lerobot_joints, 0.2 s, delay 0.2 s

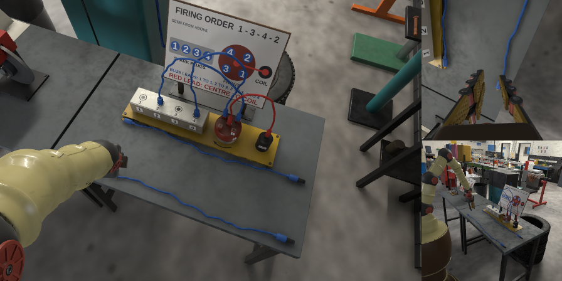R joints -25 22 12 114 33 13 62, 554 286 143, 26 26 -93, -88 -33 -34, 28. Torso joints 253. Base. Camera 323 -82 993, 46 13 -88, 39 -92 7
{"j1.pos": -25.2, "j2.pos": 22.0, "j3.pos": 12.1, "j4.pos": 114.2, "j5.pos": 32.7, "j6.pos": 13.4, "j7.pos": 62.3, "grip.pos": 21, "t1.pos": 252.6, "forward.pos": 0.0, "left.pos": 0.0, "turn_left.pos": 0.0}

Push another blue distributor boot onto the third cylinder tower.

{"j1.pos": -27.3, "j2.pos": 32.0, "j3.pos": 9.6, "j4.pos": 105.8, "j5.pos": 34.2, "j6.pos": 24.4, "j7.pos": 76.7, "grip.pos": 21, "t1.pos": 252.6, "forward.pos": 0.2, "left.pos": 0.0, "turn_left.pos": 0.0}
